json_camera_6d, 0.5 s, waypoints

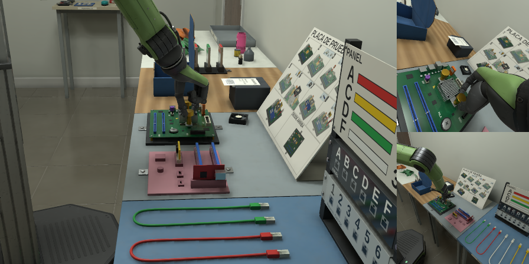R -25 -58 1164, -5 92 40, 82 -19 55, 7, tips 10 32 124, 20 64 126, 7 44 70, -10 41 62. Base. Camera 1273, 2 -92 -39
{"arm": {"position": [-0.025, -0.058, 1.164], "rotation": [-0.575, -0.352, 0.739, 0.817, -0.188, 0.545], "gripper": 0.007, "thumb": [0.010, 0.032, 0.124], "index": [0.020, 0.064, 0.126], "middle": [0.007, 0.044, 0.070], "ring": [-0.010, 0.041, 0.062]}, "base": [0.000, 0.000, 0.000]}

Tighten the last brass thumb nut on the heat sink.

{"arm": {"position": [-0.025, -0.058, 1.164], "rotation": [-0.574, -0.351, 0.740, 0.818, -0.189, 0.544], "gripper": 0.014, "thumb": [0.015, 0.026, 0.124], "index": [0.015, 0.069, 0.126], "middle": [0.007, 0.044, 0.069], "ring": [-0.010, 0.041, 0.062]}, "base": [0.000, 0.000, 0.000]}
